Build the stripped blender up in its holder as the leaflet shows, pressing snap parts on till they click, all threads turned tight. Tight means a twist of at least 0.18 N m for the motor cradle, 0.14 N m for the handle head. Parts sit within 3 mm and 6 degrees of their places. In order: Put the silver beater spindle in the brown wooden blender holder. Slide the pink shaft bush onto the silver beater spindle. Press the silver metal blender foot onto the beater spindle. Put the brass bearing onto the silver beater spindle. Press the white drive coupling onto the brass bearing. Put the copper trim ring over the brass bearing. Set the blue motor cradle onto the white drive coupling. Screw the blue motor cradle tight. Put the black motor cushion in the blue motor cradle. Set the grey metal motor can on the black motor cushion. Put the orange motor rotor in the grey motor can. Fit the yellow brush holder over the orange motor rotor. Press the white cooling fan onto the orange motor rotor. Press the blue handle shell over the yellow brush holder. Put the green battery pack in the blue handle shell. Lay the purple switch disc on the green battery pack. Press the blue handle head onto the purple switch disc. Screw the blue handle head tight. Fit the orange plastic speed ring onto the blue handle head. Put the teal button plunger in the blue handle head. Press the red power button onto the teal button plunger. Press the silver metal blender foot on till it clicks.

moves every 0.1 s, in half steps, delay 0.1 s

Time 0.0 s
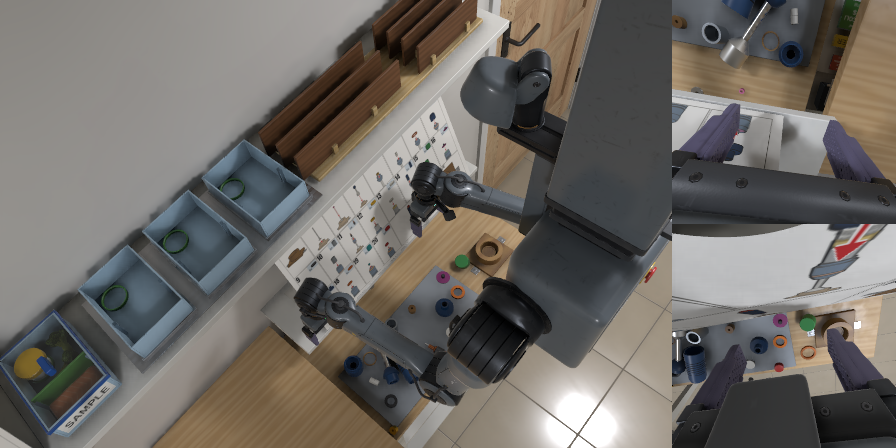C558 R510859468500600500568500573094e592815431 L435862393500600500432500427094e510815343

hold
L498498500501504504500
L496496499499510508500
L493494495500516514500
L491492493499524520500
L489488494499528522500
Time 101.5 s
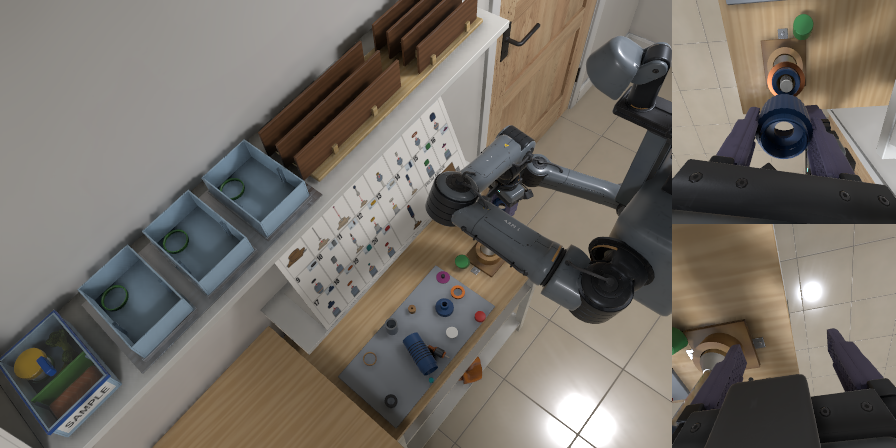C558 R570897504500600500568500573094e651854466 L563861476500600500446500584054e521761424

hold
L488502492
L478504483
L471512477
L471520477
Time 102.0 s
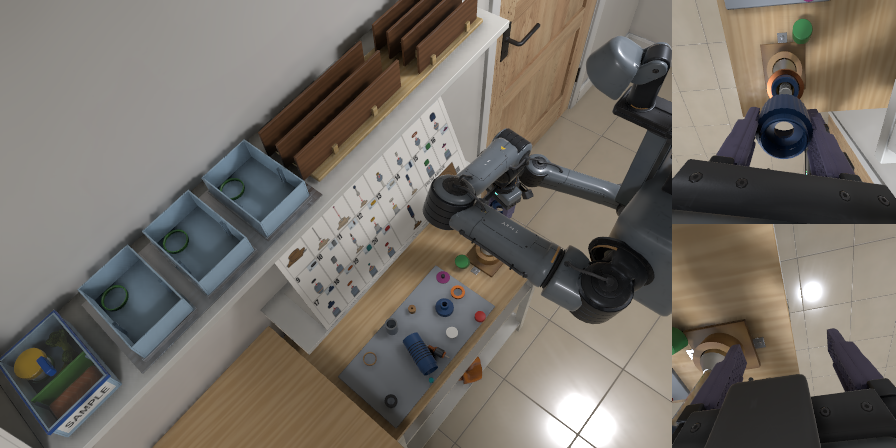C558 R570897504500600500568500573094e651854466 L560861473500600500446500584054e519761422

L482524484
L493524494
L498520501
L501518502
L500518500
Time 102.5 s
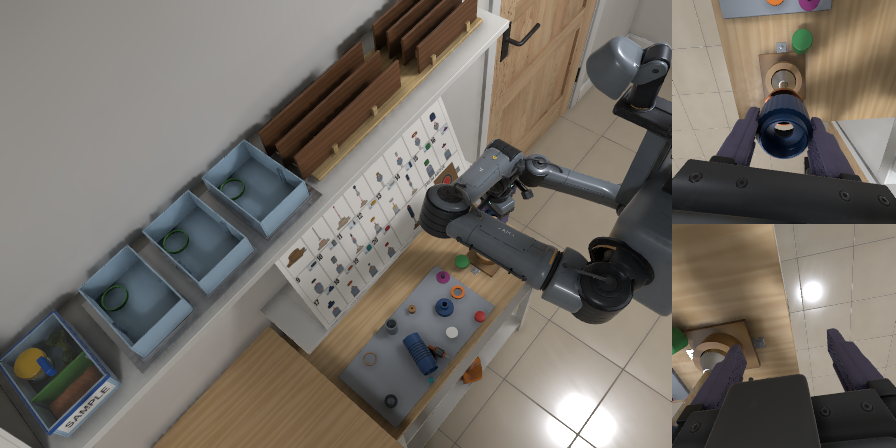C558 R570897504500600500568500573094e651854466 L557867471500600500446500584054e516765419

L500518500
L500514500
L500510500
hold
hold
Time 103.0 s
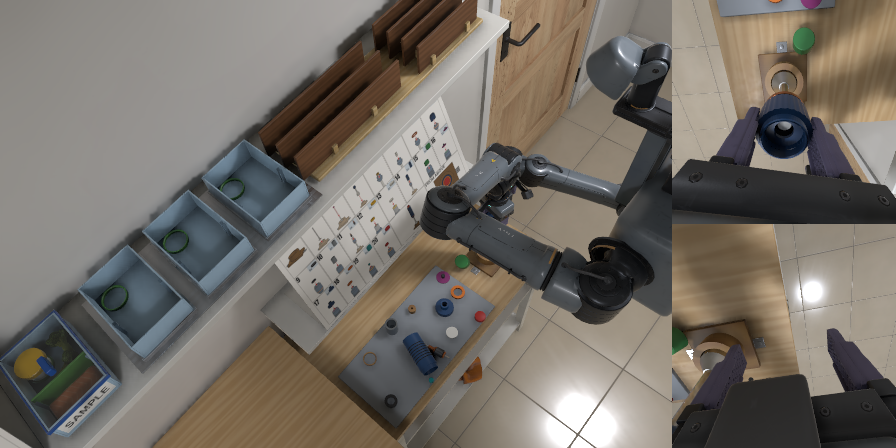C558 R570897504500600500568500573094e651853466 L557871471501600500446500584054e516768420

L499504498500524500500e504486505
L499504498500552500500
L501506497501578502500
L501508497501596502500
L499508498500602500500
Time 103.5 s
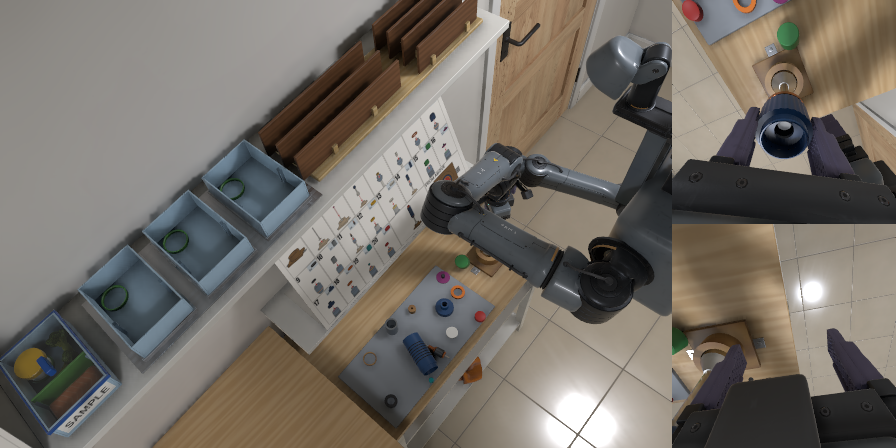C558 R570897504500600500568500573094e651853466 L557871471501600500498500600054e518763421

L500510496500604500500e514472514
L500510496501604502500
L500510496500604500500
L500510496500606500500
L500510496500606500500e519474514
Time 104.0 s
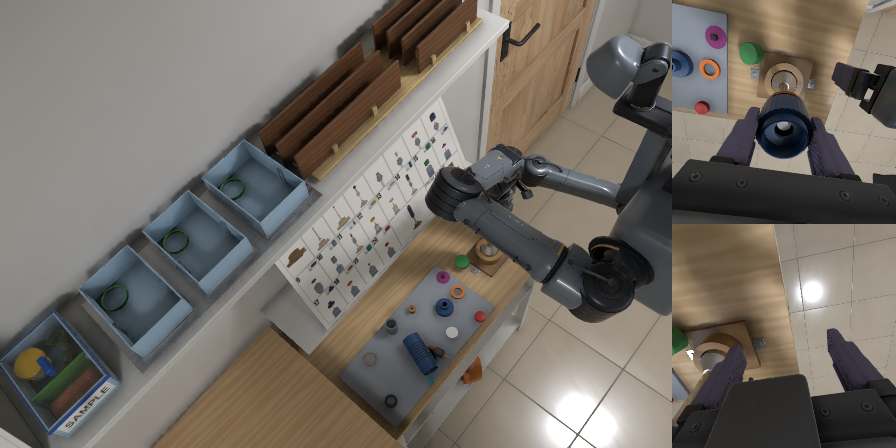C558 R570897504500600500568500573094e651853466 L557871471500600500575500566054e521757424

L500510496500604500500e521472515
L500510496500604500500e506490504
L500510496500606500500e503500503
L498510496500606500500e498508501
L499510498500604500500e498506501
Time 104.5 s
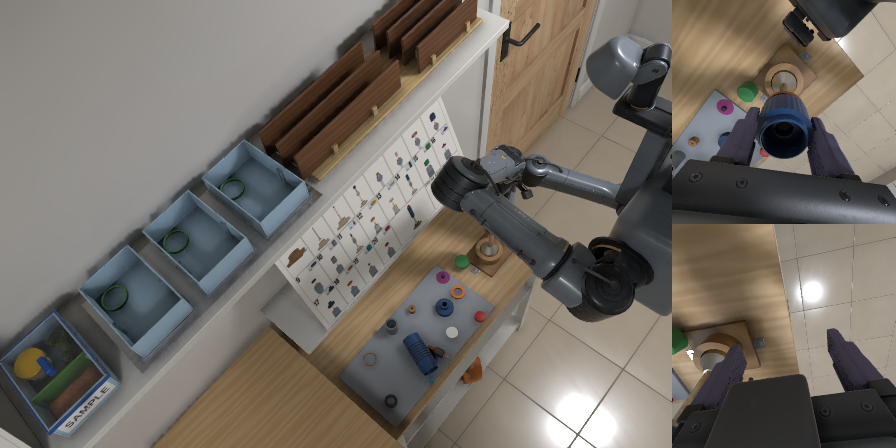C558 R570897504500600500568500573094e651853466 L557871471500600500596500473054e525751426

L501510497500604500500e498506501
L500510496500606500500e501502502
L498510496500606500500e497504499
L499510498500604500500e495510498
L501510497500600500500e498506501
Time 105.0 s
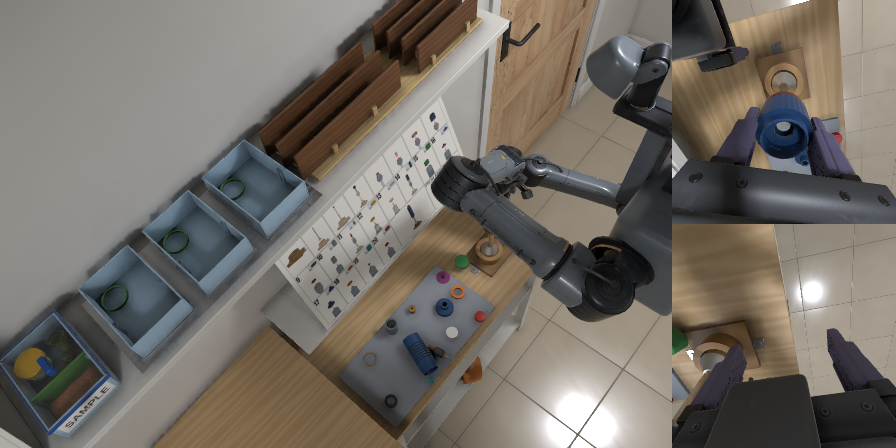C558 R570897504500600500568500573094e651853466 L557872471500600500530500405054e525751426

L501510497500584500500
L501510497499564498500
L500510496499536498500
hold
hold
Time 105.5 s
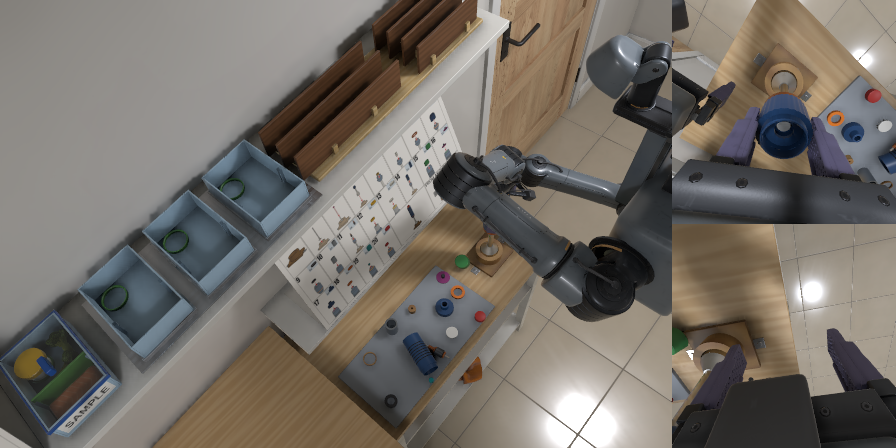C558 R570897504500600500568500573094e651853466 L557872471500600500473500404054e526749427

L501510497499502498512
hold
hold
L501508497500500500500
L500500500500496500500
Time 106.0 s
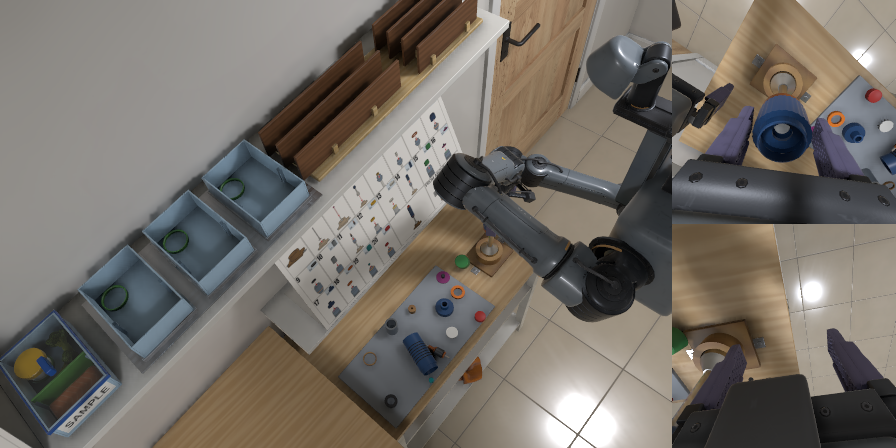C558 R570897504500600500568500573094e651853466 L557873470500600500473500404066e526750427

L500498500500476500500
L500496500500452500500
L501496502500428500500
L499496503500410500500
L500496500500402500500
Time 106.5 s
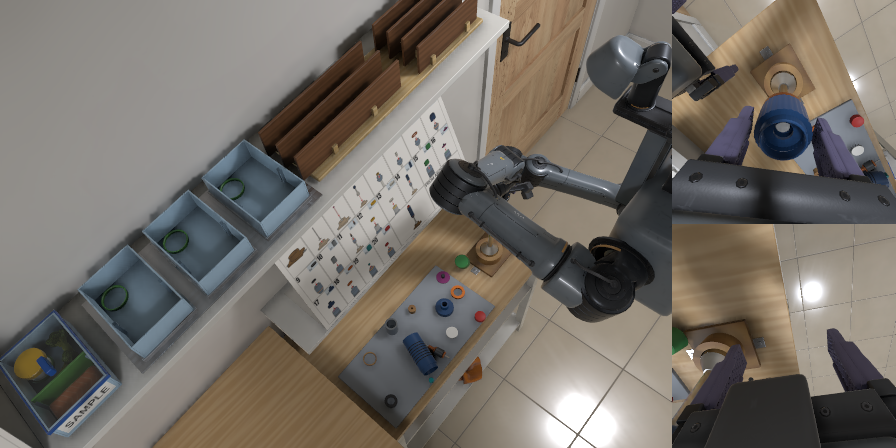C558 R570897504500600500568500573094e651853466 L557872471500600500516500401066e524753426

L499498498500400500500
L500500500500400500500
L500500500500402500500e491526493
L500500500500402500500
L500500500500400500500
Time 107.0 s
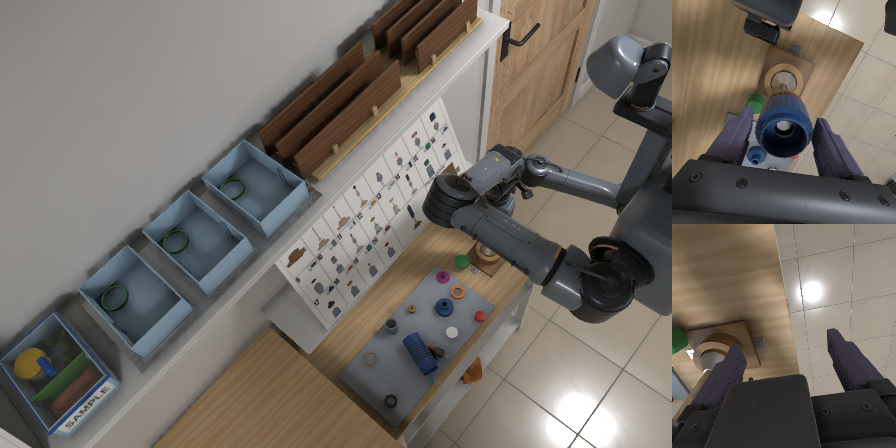C558 R570897504500600500568500573094e651853466 L557871471500600500589500455066e519760422

L500502500498400501500
L501502502498400501500e494522496
L503500501500400500500
L500500500500400500500
L500502500500400500500
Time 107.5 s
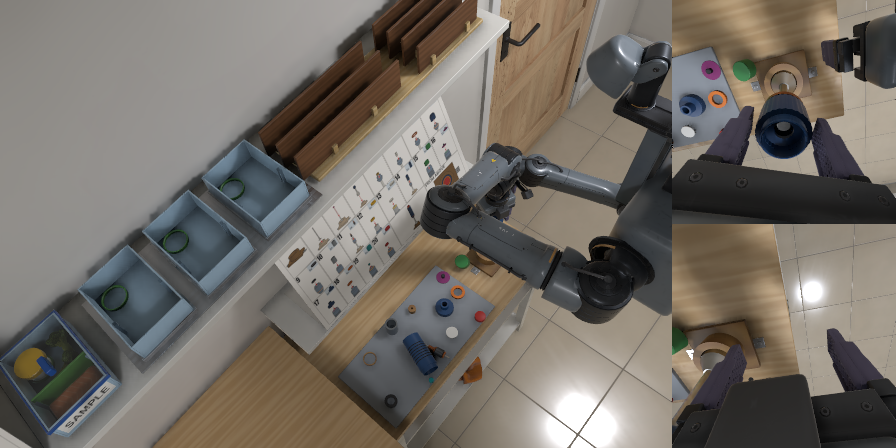C558 R570897504500600500568500573094e651853466 L557871471500600500588500547066e517767420

L501500502500402500500
L500500500500402500500
L500500500500400500500e500514500
L500500500498400501500e503496507
Re500504500 L501500502500400500500
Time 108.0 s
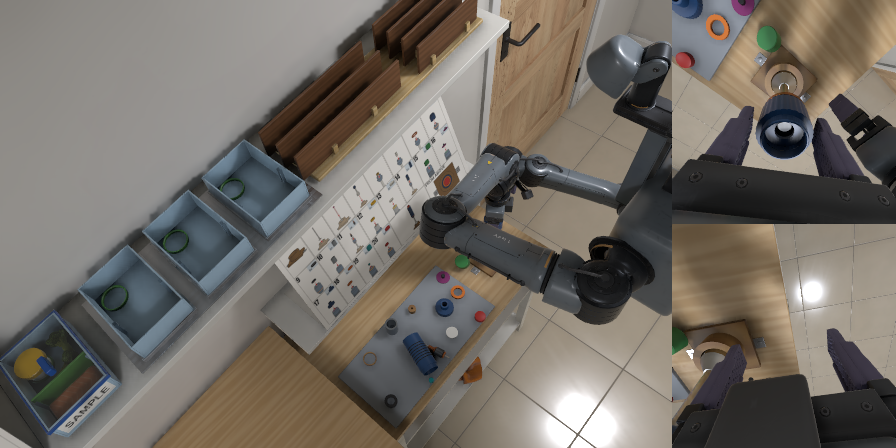C558 R570897504500600500568500573094e652853466 L557871471500600500513500599066e515774418

L500500500500400500500e500500500
L498500501500400500500e500496500
L500502500500400500500e500504500
L502498499500404500500e502492506
L500500500500420500500
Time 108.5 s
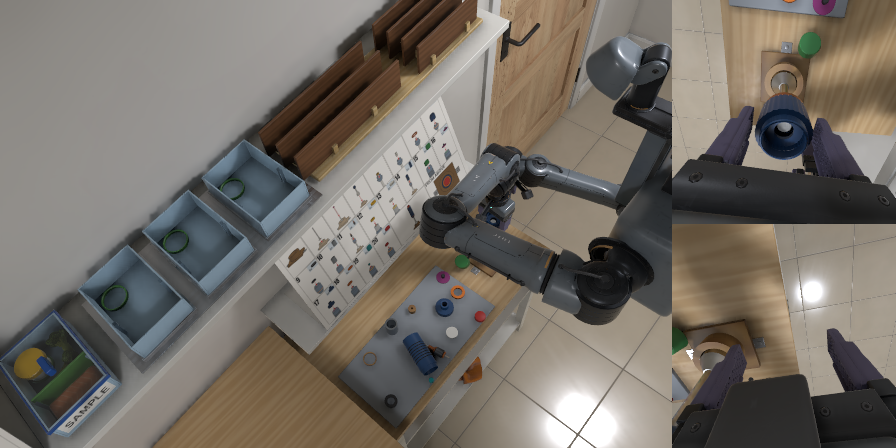C558 R570897504500600500568500573094e651854466 L557872471500600500427500568066e515774418

L498500501499440498500
L499500498499466498500
L500500500
hold
L500500500500500500460
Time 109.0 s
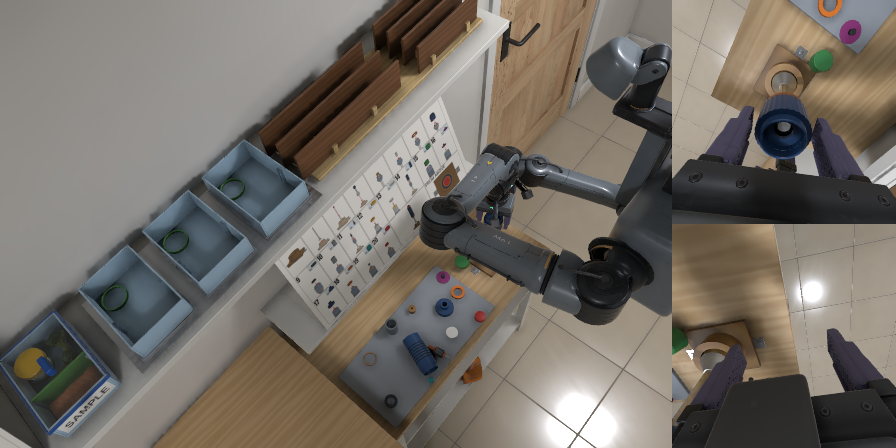C558 R570897504500600500568500573094e651854466 L557872471501600500407501536066e515775417

L500500500500500500460
L500500500500502500460
hold
hold
L498500501500500500460
L498500501500502500490
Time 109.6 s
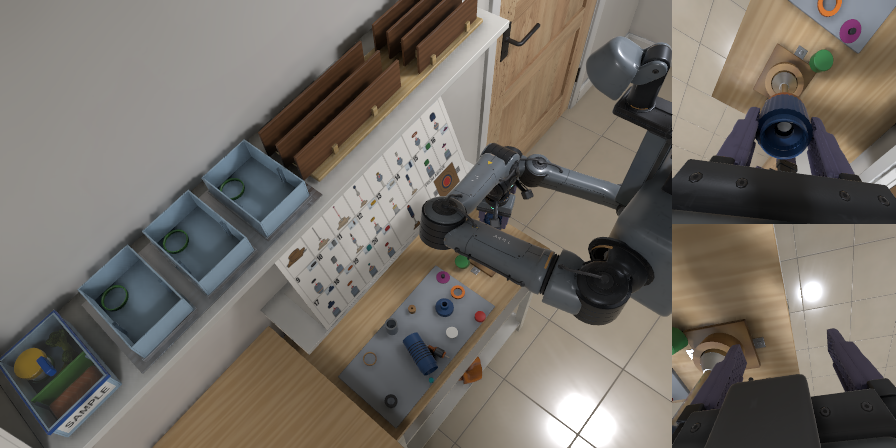C558 R570897504500600500568500573094e651854466 L557872471501600500407501537054e515775417

L500502500500522500490
L500504500500548500490e504484509
Re500496500 L502506499500574500500
L501508497501592502500
L501508497501600502500
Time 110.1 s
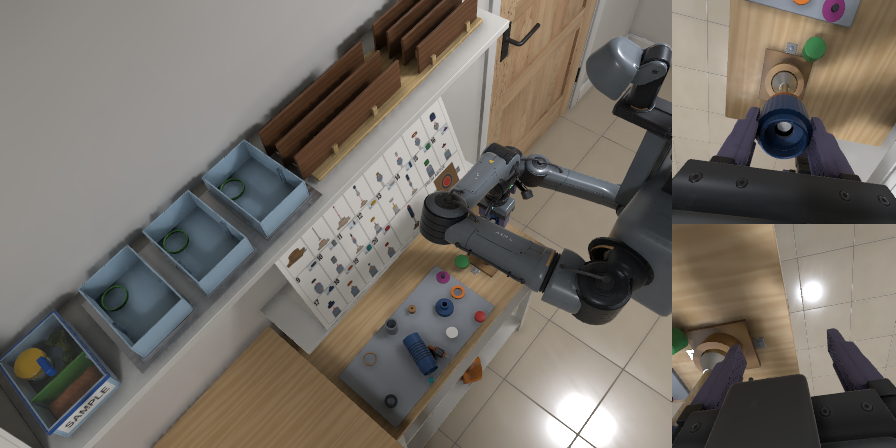C558 R570897504500600500568500573094e651854466 L557872471501600500431501572053e516771419

L501510497500600500500
L501510497500600500500
L501510497500602500500
L501510497502602499500e511474511
L501510497502600499500
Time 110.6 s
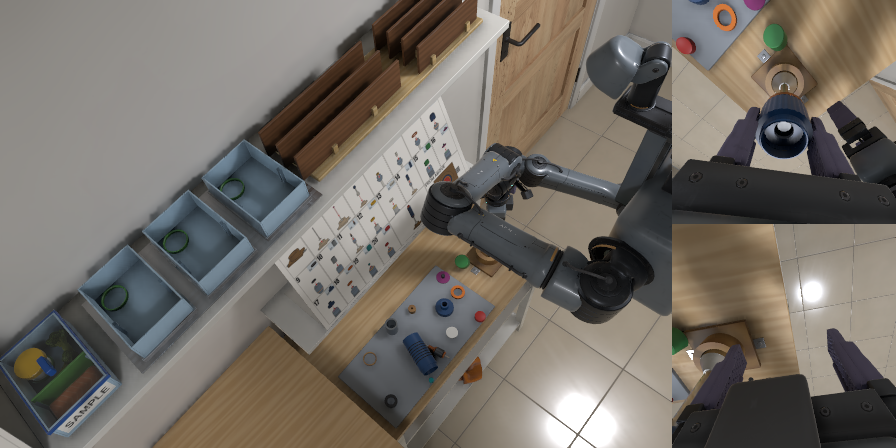C558 R570897504500600500568500573094e651853466 L557872471501600499518501598053e518765421

L501510497502600499500
L501510497502602499500
L501510497502602499500e516474513
L501510497502600499500
L501510497502600499500
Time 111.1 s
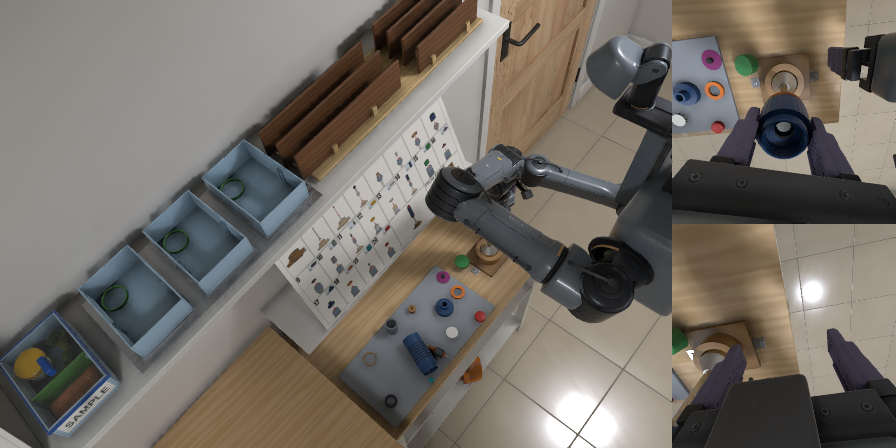C558 R570897504500600500568500573094e651853466 L557872471500600499591500542053e521757424

L501510497502602499500
L501510497502600499500e509488507
L501510497502574499500e501504502
L501510497500536500500e495510498
Le495510498
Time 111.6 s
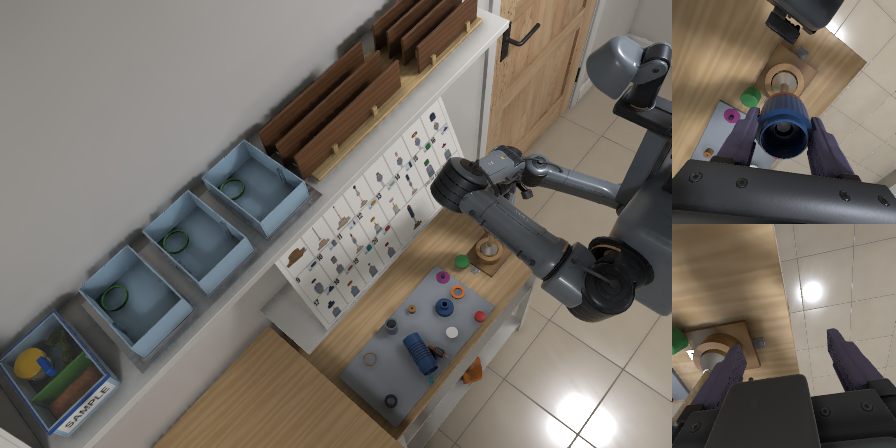C558 R570897504500600500568500573094e651853466 L557872471500600500593500464053e524752426

hold
hold
hold
Re494498492
hold
Re490498487
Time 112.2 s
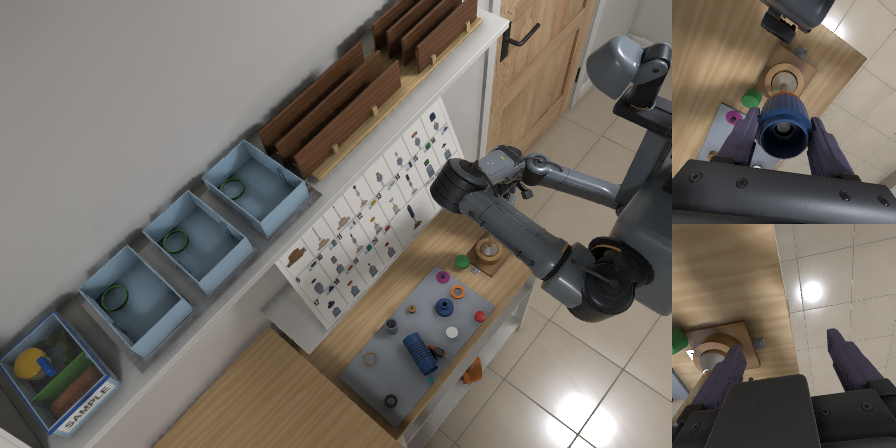C558 R570897504500600500568500573094e651853465 L557872471500600500593500462053e524752426

hold
Re486498486
R509500507
R520500522
R539500540
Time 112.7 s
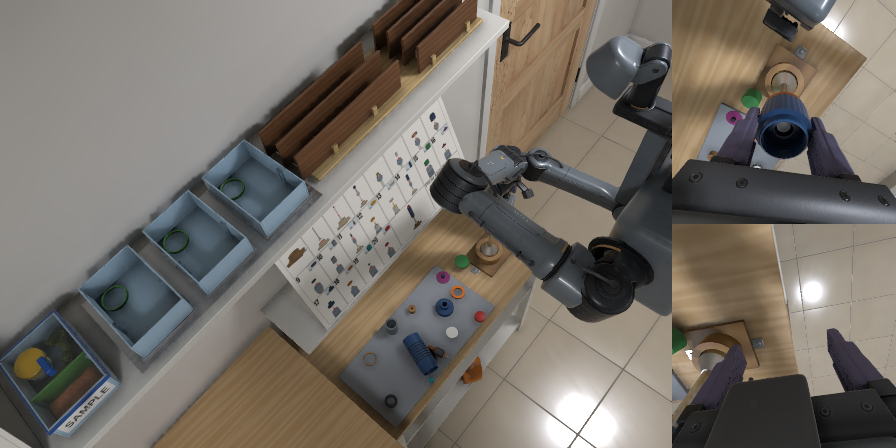C558 R571897505500600500568500573094e649853463 L557872471500600500593500462053e524752426

R554500556
R561500563
R563500567
R563500567
R562500565
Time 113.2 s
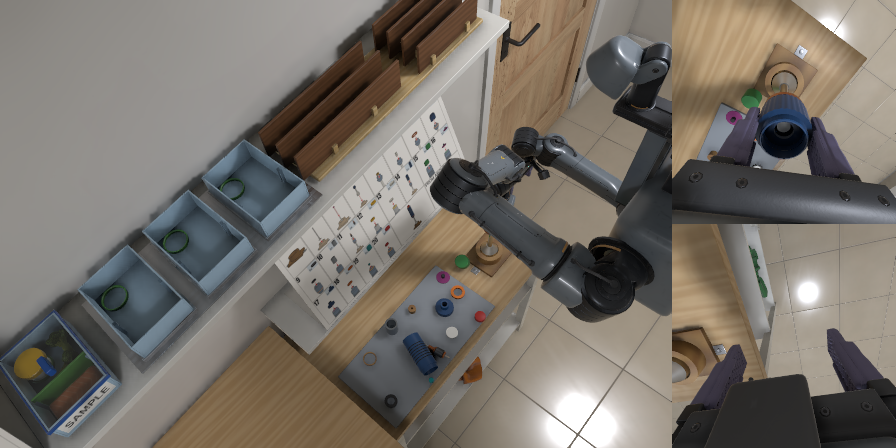C558 R586897521500600500568500573094e652854463 L557872471500600500593500462053e524752426

R554502556
R540500544e493498509
R524500527e490498506
hold
hold
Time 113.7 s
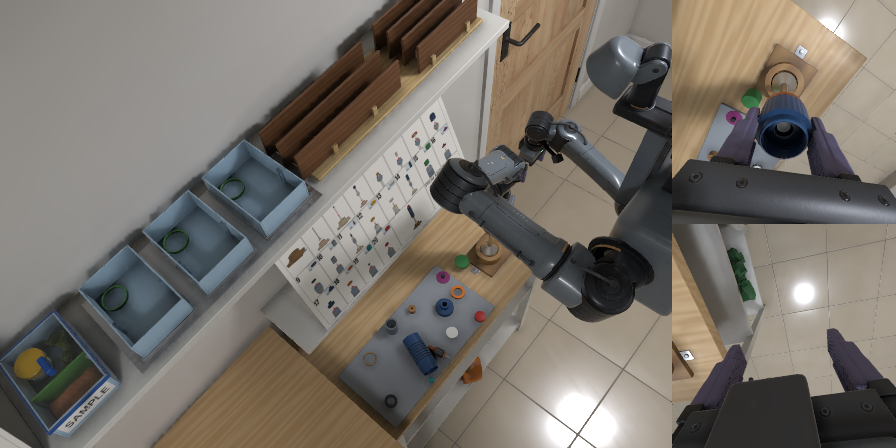C558 R597897533500600500568500573094e651853465 L557872471500600500593500462053e524752426

R502500499
hold
L501510497499504498500
L503512497499524498500
L502512495502548499500
L504514494502574499500e497504499
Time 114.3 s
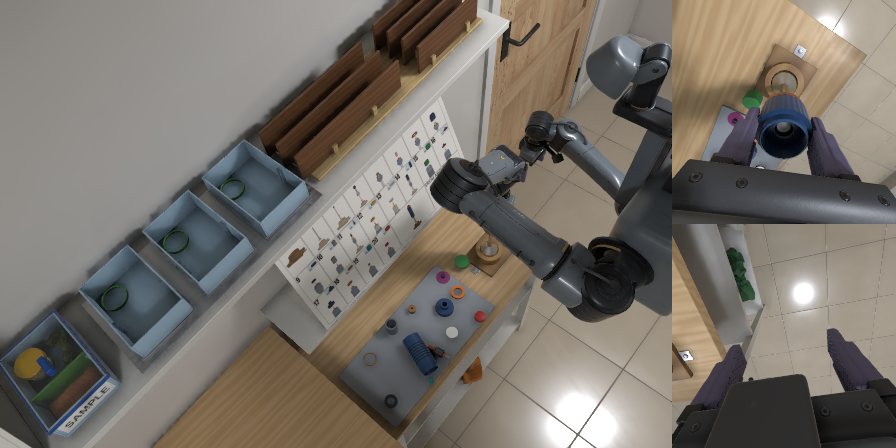C558 R597897533500600500568500573094e652853465 L557872471500600500589500455053e525752426

L504516494499592498500e493520499
L504518494499596498500e496516502
L503518492499598498500e496514500
L503520492499600498500e499512503
L503520492500596500500
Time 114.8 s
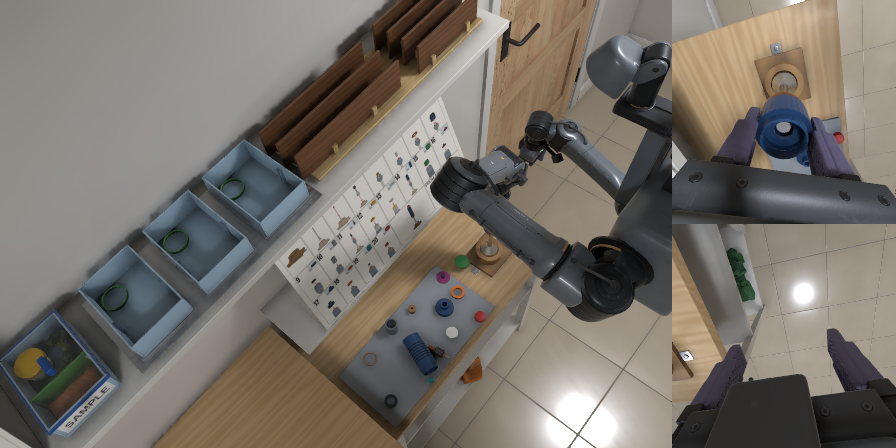C558 R597897533500600500568500573094e652853465 L557872471500600500528500404053e524752426

L503520492500578500500
L503520492500556500500
L503520492500532500500
hold
hold
